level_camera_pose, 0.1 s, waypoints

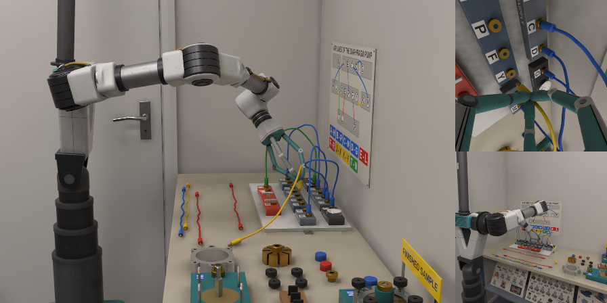R 215 464 1773, 49 72 -49, 51 -69 -51, 2, tips 0 -9 198, 6 2 200, -7 1 200. Base. Camera 583, 0 21 98, 100 0 0
R554616693549572451551431449002t500500500i500500500m500500500 B500500500

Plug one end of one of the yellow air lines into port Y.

R555618693550572452551431449000t500505498i488495496m512496496 B500501500
